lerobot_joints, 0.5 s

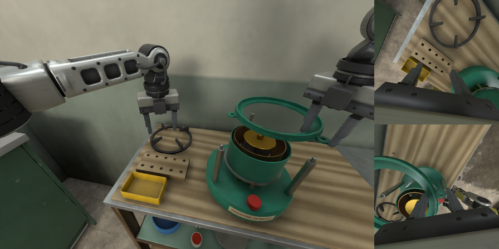R joints 104 79 -75 119 -73 115 -65, 322 -348 259, -1 -1 -100, -95 -31 1, 46. L joints 99 7 -91 66 -81 94 -117, 508 4 183, 0 0 -100, 7 -100 0, 68. Torso joints 388. Base. Camera 127 -15 458, 81 -14 -58, -17 -99 0
{"right_j1.pos": 104.2, "right_j2.pos": 79.5, "right_j3.pos": -74.7, "right_j4.pos": 118.6, "right_j5.pos": -72.6, "right_j6.pos": 114.6, "right_j7.pos": -64.9, "right_grip.pos": 41, "left_j1.pos": 99.4, "left_j2.pos": 7.4, "left_j3.pos": -91.2, "left_j4.pos": 66.4, "left_j5.pos": -81.4, "left_j6.pos": 93.8, "left_j7.pos": -116.9, "left_grip.pos": 62, "t1.pos": 388.4, "forward.pos": 0.0, "left.pos": 0.0, "turn_left.pos": 0.0}

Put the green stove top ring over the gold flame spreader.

{"right_j1.pos": 103.1, "right_j2.pos": 80.4, "right_j3.pos": -72.4, "right_j4.pos": 124.6, "right_j5.pos": -69.7, "right_j6.pos": 113.3, "right_j7.pos": -78.4, "right_grip.pos": 32, "left_j1.pos": 99.4, "left_j2.pos": 7.4, "left_j3.pos": -91.2, "left_j4.pos": 66.4, "left_j5.pos": -81.4, "left_j6.pos": 93.8, "left_j7.pos": -116.9, "left_grip.pos": 63, "t1.pos": 388.4, "forward.pos": 0.0, "left.pos": 0.0, "turn_left.pos": 0.0}
